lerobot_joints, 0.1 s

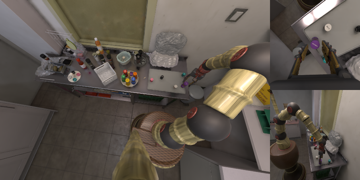R joints 20 19 33 91 0 36 1, 555 -191 120, 0 0 -100, 37 93 0, 55. Torso joints 263. Base. Camera 31 205 928, 34 10 -93, 27 -96 0
{"j1.pos": 20.2, "j2.pos": 19.2, "j3.pos": 33.2, "j4.pos": 91.1, "j5.pos": 0.3, "j6.pos": 36.5, "j7.pos": 1.0, "grip.pos": 42, "t1.pos": 262.6, "forward.pos": 0.0, "left.pos": 0.0, "turn_left.pos": 0.0}

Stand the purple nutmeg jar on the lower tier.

{"j1.pos": 20.2, "j2.pos": 21.0, "j3.pos": 34.2, "j4.pos": 90.4, "j5.pos": 0.3, "j6.pos": 34.3, "j7.pos": 1.0, "grip.pos": 42, "t1.pos": 262.5, "forward.pos": 0.0, "left.pos": 0.0, "turn_left.pos": 0.0}
